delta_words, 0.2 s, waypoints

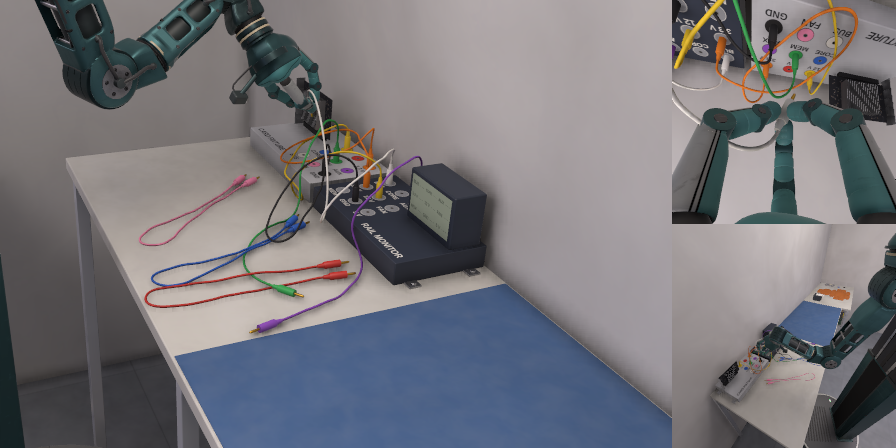R -18 502 1471, 54 75 37, -27 -26 93, 7, tips 0 -12 152, 10 6 151, -10 6 152. Base. Camera 677, 3 45 89, 100 -6 0

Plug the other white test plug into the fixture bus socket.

R right 1 down 10 away 40 tipnear 18 ccw 9 tipleft 2 close 7t500509495i492495495m512492493 B500500500
